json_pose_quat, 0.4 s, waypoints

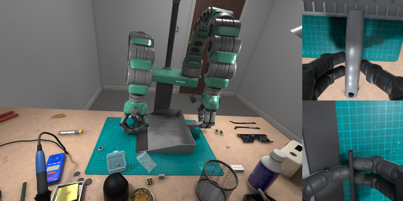R 837 -23 813, 13 -5 -99, 26 -96 8, 1, tips 0 -10 129, 12 7 130, -12 7 130. L 737 259 857, 0 0 -100, -96 -27 0, 16, tips 0 17 145, 12 -16 146, -12 -16 146. Camera 1266 128 1214, -86 -17 -48, -23 97 7
{"right": {"position": [0.837, -0.023, 0.813], "rotation": [0.031, 0.989, 0.136, 0.059], "gripper": 0.001, "thumb": [0.000, -0.010, 0.129], "index": [0.012, 0.007, 0.130], "middle": [-0.012, 0.007, 0.130]}, "left": {"position": [0.737, 0.259, 0.857], "rotation": [0.001, 0.798, -0.603, 0.002], "gripper": 0.016, "thumb": [0.000, 0.017, 0.145], "index": [0.012, -0.016, 0.146], "middle": [-0.012, -0.016, 0.146]}}

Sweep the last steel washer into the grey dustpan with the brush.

{"right": {"position": [0.826, 0.016, 0.818], "gripper": 0.000, "thumb": [0.000, 0.005, 0.118], "index": [0.012, -0.006, 0.121], "middle": [-0.012, -0.005, 0.122]}, "left": {"position": [0.737, 0.259, 0.858], "rotation": [0.001, 0.798, -0.603, 0.001], "gripper": 0.001, "thumb": [0.000, -0.010, 0.130], "index": [0.012, 0.007, 0.136], "middle": [-0.012, 0.007, 0.136]}}
